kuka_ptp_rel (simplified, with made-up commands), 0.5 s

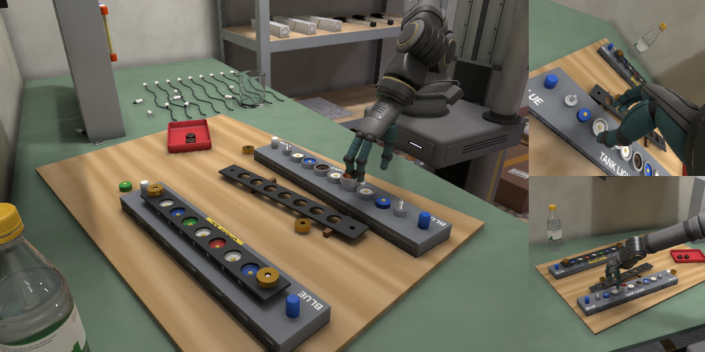R joints -20 28 26 95 -54 37 69, 488 312 95, 0 0 -100, 99 17 0, 50, tips 13 8 105, 18 70 106, 3 70 105. Torso joints 462. Base. Camera 909 783 411, -38 -80 -47, -90 44 -3

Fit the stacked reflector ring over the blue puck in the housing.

PTP_REL {A1 3.09, A2 -1.99, A3 -1.61, A4 4.89, A5 -0.31, A6 -4.93, A7 -0.89}
GRIP(50.6)
